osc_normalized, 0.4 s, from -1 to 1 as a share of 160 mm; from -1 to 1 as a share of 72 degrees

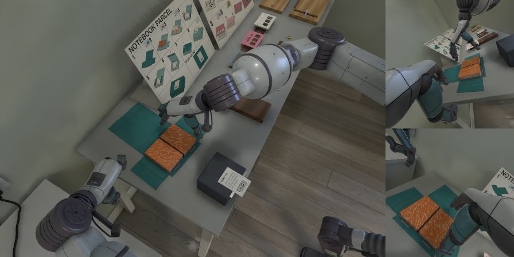R 828 -57 79, 2 -1 -100, 100 4 2, 119, tips 22 -13 152, 29 127 155, 6 130 155. L 896 203 93, 8 -26 -96, -29 92 -28, 40, tips 22 -17 146, 22 -99 146, 8 -54 93. Base. Camera 575 375 836, 24 -49 -84, -89 -45 1

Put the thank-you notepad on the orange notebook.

[-0.082, -0.383, 0.011, 0.000, 0.006, 0.214, -0.99, -0.002, -0.006, -0.003, 0.000, 0.000, 0.000, 0.000, 0.000, 0.000, 0.000, 0.000, 0.000, 0.000, 0.000, 0.000, 0.33, 0.000, 0.000, 0.000, 0.000, 0.000, 0.000, 0.000, 0.000, 0.000, 0.000, 0.000, 0.000]
